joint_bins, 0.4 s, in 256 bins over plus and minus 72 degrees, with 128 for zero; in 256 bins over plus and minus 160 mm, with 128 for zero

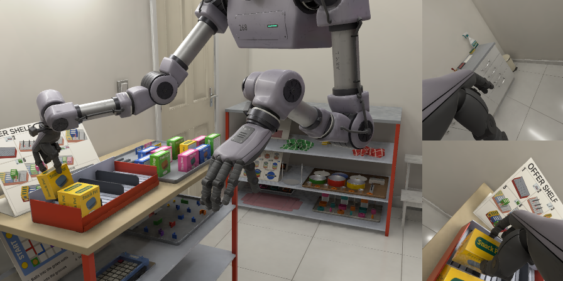R joints 35 6 49 -22 -81 62, 568 -403 170, -25 11 -96, 39 -90 -21, 24, tips 16 19 124, 23 72 125, 5 45 63, -12 43 56, -28 40 51. L joints -13 3 133 2 -82 2, 380 280 268, 0 0 -100, -100 0 0, 96, tips 15 12 123, 26 -105 124, 5 -106 125, -16 -106 122, -40 -102 103. Torso joints 737. Base. Camera 811 858 558, -54 -81 -25, -83 56 -1

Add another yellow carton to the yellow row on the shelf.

122 129 129 134 139 132 24 127 128 128 128 128 128 128 128 128 128 128 128 128 128 128 128 128 128 128 128 128 255 128 128 128 128 128 128 128 128 128 128 128 128 128 128 128 128 128 128 128
